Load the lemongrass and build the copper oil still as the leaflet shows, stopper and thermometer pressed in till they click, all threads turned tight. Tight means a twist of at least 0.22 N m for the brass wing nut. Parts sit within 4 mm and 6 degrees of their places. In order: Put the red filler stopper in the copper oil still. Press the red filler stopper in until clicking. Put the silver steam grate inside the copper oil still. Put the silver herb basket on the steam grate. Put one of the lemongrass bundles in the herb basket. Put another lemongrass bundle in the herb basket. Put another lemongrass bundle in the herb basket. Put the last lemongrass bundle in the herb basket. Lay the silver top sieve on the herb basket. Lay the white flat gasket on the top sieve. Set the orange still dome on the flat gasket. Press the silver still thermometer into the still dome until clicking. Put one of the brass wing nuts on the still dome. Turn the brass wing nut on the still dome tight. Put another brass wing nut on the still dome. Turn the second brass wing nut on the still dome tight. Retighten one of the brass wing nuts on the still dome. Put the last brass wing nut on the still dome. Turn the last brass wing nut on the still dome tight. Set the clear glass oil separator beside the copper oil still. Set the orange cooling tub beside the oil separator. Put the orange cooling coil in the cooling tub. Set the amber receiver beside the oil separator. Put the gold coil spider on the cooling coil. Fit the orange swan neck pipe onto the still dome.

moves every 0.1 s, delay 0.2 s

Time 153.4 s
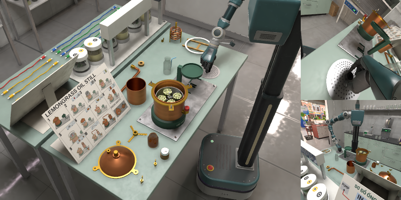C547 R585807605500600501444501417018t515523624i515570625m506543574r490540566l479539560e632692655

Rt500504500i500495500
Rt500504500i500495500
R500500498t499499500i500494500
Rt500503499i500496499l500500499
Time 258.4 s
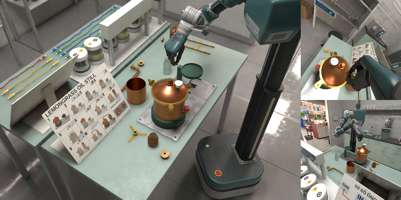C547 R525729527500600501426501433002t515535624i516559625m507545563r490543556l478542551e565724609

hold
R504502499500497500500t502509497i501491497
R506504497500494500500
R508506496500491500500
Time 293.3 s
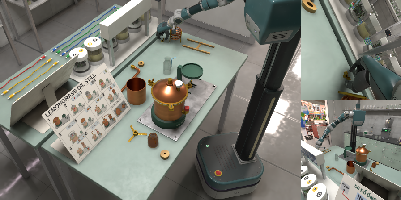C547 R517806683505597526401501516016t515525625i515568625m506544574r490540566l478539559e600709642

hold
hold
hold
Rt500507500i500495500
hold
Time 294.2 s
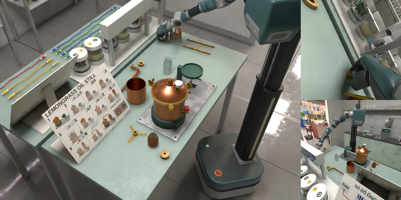C547 R517808683505596526401501516005t515533625i515563626m506544574r490540566l478539559e598710641

Ri501494500
Rt501505498i501495498
Rt501509497i501492497m500500497r500500498l501500498
Rt501513495i502489495r500500497
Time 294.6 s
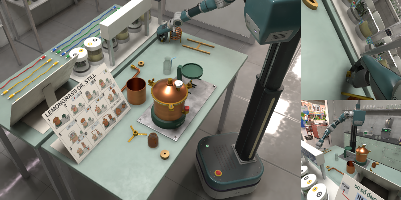C547 R517808683505596526401501516001t515535625i516560626m506544574r490540566l478539559e598710641

Rm500500497r500500497l501500497
Ri502488496m500500497r500500497
Rt501510497i501490497m500500497r500500497l501500498
Rt501507498i501493498m500500497r500500497l500500498
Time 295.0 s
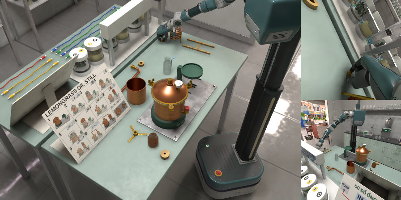C547 R517808683505596526401501516000t515537624i516560625m506544571r490540563l479539556e598710641

Rt501505499i501494499m500500497r500500497l500500498
R502492498m500500497r500501498l500501498
R502482498t501506498
R499472493m500500499r500502500l500501500
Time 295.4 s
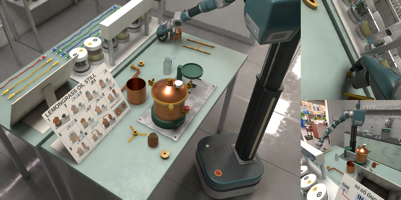C547 R517807683505597526401501516001t515536625i516560626m506544567r490540559l479540554e599710642

R494465485500499500500
R489460477500498500500
R485457471500497500500t501508498i500493498m500500501
R484457467500496500500t501509498i501492497m500500499r500500499l500500499
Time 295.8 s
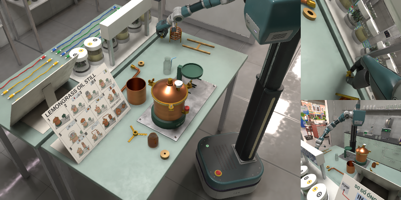C547 R514793678504596526401500514001t515536624i516560626m506544566r490542559l478541554e606705646

R483457466500496500500t501510497i501491497r500501498
R483458467500497500500t502511497i502490497m500501498l500501498
R483458467500497500500t502512496i502489496m500501498r499501498
R483457467500496500500t501511497i501490497
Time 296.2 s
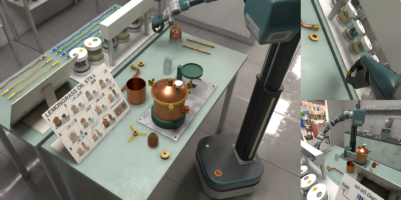C547 R507777666503596526400500510001t515536625i516559626m507544565r490542558l478541553e607701648

R483457467499496500500t501511496i501488496l500500499
R482457468499497500500t501508498i501492498m500500499
R482457468500497500500t501505498i501494498m500499501l501500500
R484459466500496500500m500499502r500499501l501499501
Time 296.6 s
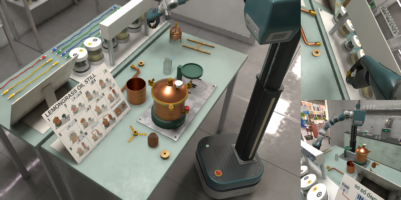C547 R499760653501596526400500505001t515537625i516560626m507545563r489543557l478542551e604696651

R485461463500496500500r500499502l501499502
R487464459500497500500t501507498m500500502
R489469455500497500500
R492476451500496500500
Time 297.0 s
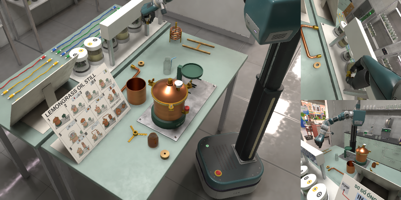C547 R491741636500596527400500499001t515536624i516559625m507544565r490542558l478541553e593691652

R495483447499496500500
R498489445499496500500
R501494443500496500500
R502498443500496500500
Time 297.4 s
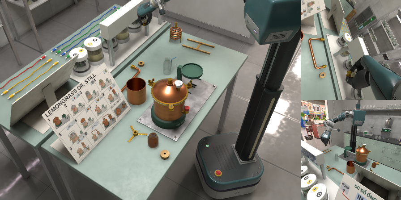C547 R488734617499596526400500495001t516536624i516560625m507544566r490542559l478541553e586694649

R503500443500497500500
R503500444500497500500
R503499444500496500500
R503499443499496500500
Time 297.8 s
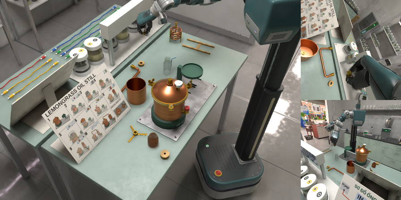C547 R488733590497596526401500489001t516536624i516560625m507544566r490542559l478541553e573707635

R503500443499497500500r500500501
R503500444500497500500t500506499
R503499444500496500500l500500501
R504500444500496500500
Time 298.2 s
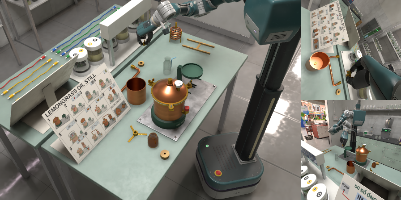C547 R488733567496597526401500484001t515536624i516560625m507544566r490542559l478541553e563715619

R506501444500497500500
R509503445500497500500
R513504445500496500500e488506463
R517506447500496500500
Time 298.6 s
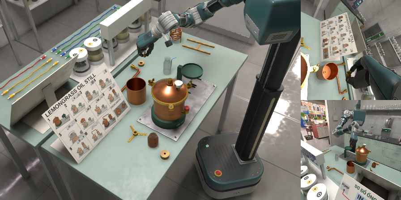C547 R489734546495597526402501480001t515536625i516560625m507544566r490542560l478541554e556718606

R520508448500496501500
R525511450500496501500
R528512452499497500500
R530513454499497500500
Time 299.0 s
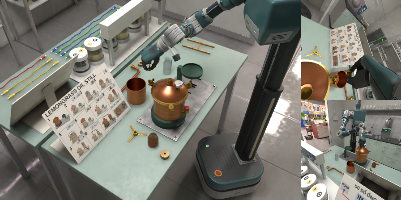C547 R496737523493596526403500474001t515536625i516560625m507544566r490542560l478541554e553721590

R530513454500497500500e506506468
R530514454500496500500e506504468
R530513454500496500500e508504467
R529515458500497500500e510505469
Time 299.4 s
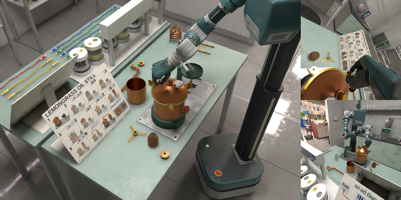C547 R507743504492596525405500470001t515536625i516560625m507544566r490542560l478541554e555725576

R524515464500498500500
R517516475500498500500
R509516487
R504513497
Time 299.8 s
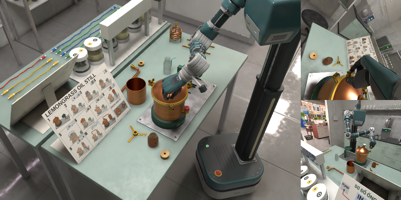C547 R518749487491596525406501466001t515536625i516560625m507544566r490542560l478541554e559727563

R502506500
hold
hold
hold
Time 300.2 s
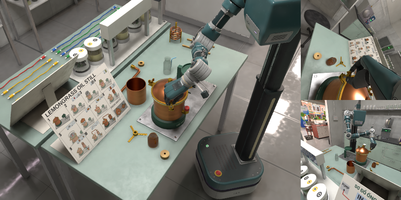C547 R519754485491596525406501465001t515536625i516560625m507544566r490542560l478541554e561728561

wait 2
R501500500
R501500501
R501501501
hold
R501500500
hold
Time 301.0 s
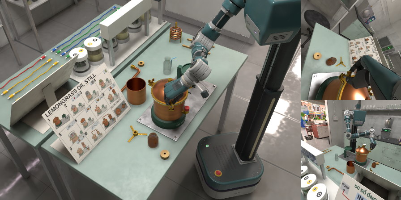C547 R519754485491597525406501465001t515536625i516560625m507544566r490542560l478541554e561728561

hold
R502502501500500502500
R504504502499499503500
R504506502
R502508501500500501500
R501508500
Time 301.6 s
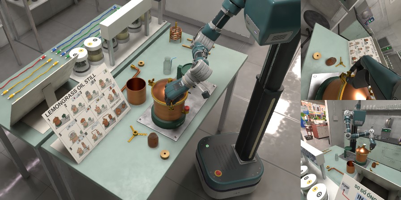C547 R519755486489596524407498464001t515536625i516560625m507544566r490542560l478541554e562729563

R501507499
R501504500
Rt502507498l501500500
Rt502508498i501493498r500500499
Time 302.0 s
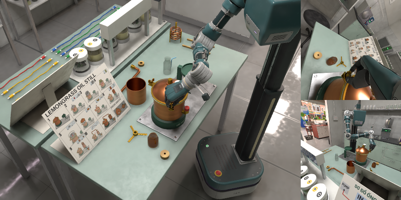C547 R520758486488596524407497464001t515536625i516560625m507544566r490542560l478541554e563730563

Rt502509497i501491497m500500499l501500499
Rt501510497i501490497m500500498r500501498l500501498
R501501500t502511496i502489496r500501498
Rt502512496i502488496m500501498r500501498l500501498
hold
Rt501510497i501491497m500500499
Rt500504499i500496499m500499500
Rt500499500i500501500m500499501r500500501l500500501
Rt500499500i500501500
Rt500498500i500502500
Rt500498500i500502500
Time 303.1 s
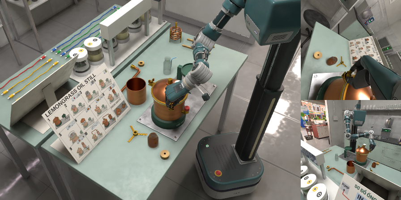C547 R520758486488596524407498464002t515535625i516561625m507544564r490543557l478542552e563730563

Rt500494500i499505500m500500501r500499501l500499501
Rt500493500m500499505r500500502l501498503
Rm500500504r500497504l500500503
Ri500501500m500500503r500498504l501499504
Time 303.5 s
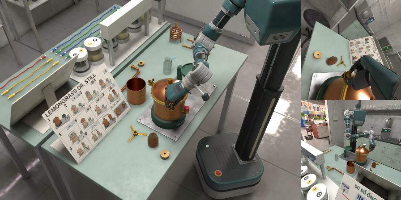C547 R520759486488596524407498464008t515531625i515565625m507544565r490542558l478541553e563730564

Rm500500502r500500502l501499504
Rr500500502
Rm499500502r500500502l500499502
Rm499500502r500499503
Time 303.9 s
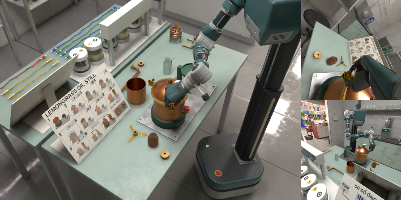C547 R520759486488596524407498464013t515527625i515567625m507543570r490541563l479539558e563730564

Rm500500502r500500502
R501499500499500500500t500498500i500501500m500500502r500500502
R501495501495500497500t500493500i500507500m500500502
R500489502489500494500t500487500i500512500m500500502
R499486502486500492500t500484500i500516500m500500502
R500487503486500492500t500487500i500513500e501502516
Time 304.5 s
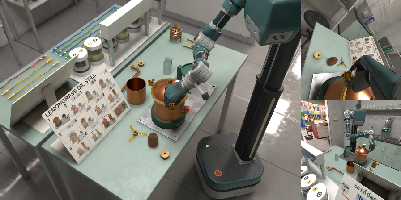C547 R520758486490597521407498464016t515525625i515569626m506543572r490540566l478539559e563730564

R504489505490500495500
R507492508494500497500
R510496509
R510499509
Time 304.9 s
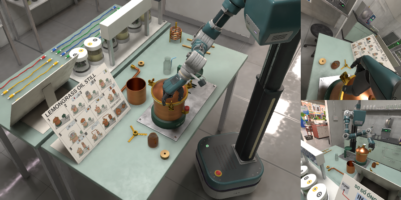C547 R520753487499600503407500464041t515508625i515586626m506543574r490540566l478539559e564731571

R509503506
R506508503
R503511501
R502511500
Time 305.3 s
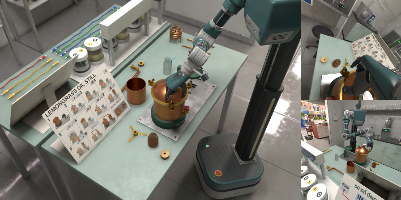C547 R524752491501600500407501464042t515507625i515586626m506543574r490540566l478539559e567733575

R501507500
hold
R501500499
hold
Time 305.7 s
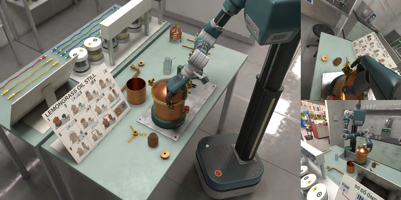C547 R524756491501600501407501464042t515507625i515586626m506543574r490540566l478539559e568734576

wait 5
R505499503
R509499508
R512500508
R513500505
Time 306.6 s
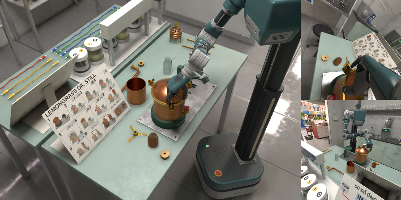C547 R526756493501600501407501464042t515507625i515586626m506543574r490540566l478539559e569734578

R515501499l501500501
R517502496i500496500
R517502492499500500500i501495500
R514501488i502494500
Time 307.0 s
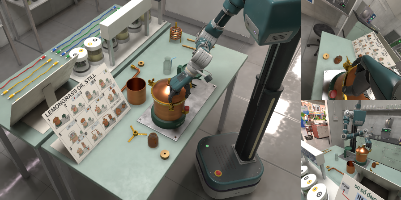C547 R529756493501600501407502464044t515507625i514590625m506543574r490540566l479540560e571735578

R507501485l500499500
R500501483i503495501
R493501486
R489501490
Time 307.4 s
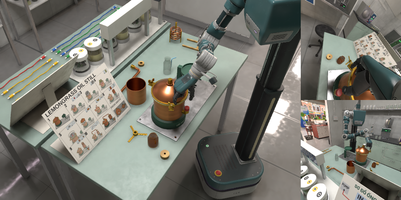C547 R532756489501600500407501464041t515507625i514583625m506543574r490540566l479539560e572736575

R487501496i501503500e491495499
R488500501i501505500
R489500506i500507500
R491500510i499508500
